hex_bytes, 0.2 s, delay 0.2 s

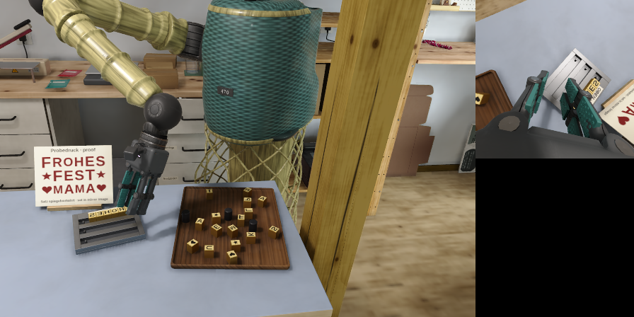R -228 525 740, -30 88 -36, -76 0 65, 34. Base. Camera 1460, 2 47 88, 100 -4 0

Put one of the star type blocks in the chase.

76855879491F80C5E8B1B800800800
